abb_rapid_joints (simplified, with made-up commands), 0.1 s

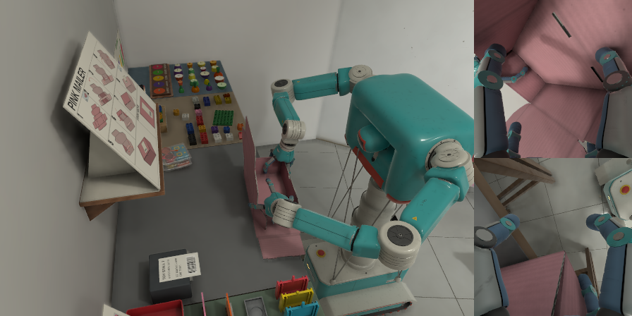R joints 72 36 -68 110 66 -101 -20, 428 -122 797, 16 -15 -98, -24 95 -18, 100, tips 0 -57 123, 56 0 123, 0 57 124, -56 0 122. L joints 69 50 -67 83 128 -54 -63, 521 92 848, -6 -79 -61, -3 61 -79, 126, tips 0 68 124, 73 0 123, 0 -73 123, -73 0 123. Torso joints 343. Base. Camera 809 864 1721, -16 -75 -64, -98 21 0
T_ROB_R: MoveAbsJ [72.2,36.0,-67.6,109.6,66.0,-100.9,-20.5], v10, fine, tool0;
T_ROB_R: g_MoveTo 100.4;
T_ROB_R: Set_thumb [0.0,-56.5,122.9];
T_ROB_R: Set_index [56.4,0.0,123.2];
T_ROB_R: Set_middle [0.0,57.3,123.6];
T_ROB_R: Set_ring [-56.3,0.0,121.9];
T_ROB_L: MoveAbsJ [69.2,50.1,-66.6,82.6,127.6,-54.2,-63.1], v10, fine, tool0;
T_ROB_L: g_MoveTo 126.1;
T_ROB_L: Set_thumb [0.0,68.0,124.2];
T_ROB_L: Set_index [72.9,0.0,123.3];
T_ROB_L: Set_middle [0.0,-72.8,122.9];
T_ROB_L: Set_ring [-72.6,0.0,123.1];
Set_torso [343.4];
Set_base [0.0,0.0,0.0];

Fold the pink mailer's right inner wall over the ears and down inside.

T_ROB_R: MoveAbsJ [73.6,35.9,-67.8,109.1,67.3,-100.9,-19.9], v60, fine, tool0;
T_ROB_R: g_MoveTo 99.9;
T_ROB_R: Set_thumb [0.0,-56.4,122.9];
T_ROB_R: Set_index [55.9,0.0,123.5];
T_ROB_R: Set_middle [0.0,56.5,123.8];
T_ROB_R: Set_ring [-62.6,0.0,119.1];
T_ROB_L: MoveAbsJ [67.9,49.9,-66.9,81.6,127.5,-54.6,-64.6], v150, fine, tool0;
T_ROB_L: Set_thumb [0.0,102.3,102.4];
T_ROB_L: Set_index [72.2,0.0,123.0];
T_ROB_L: Set_middle [0.0,-72.7,123.0];
T_ROB_L: Set_ring [-69.0,0.0,124.3];
Set_torso [342.6];
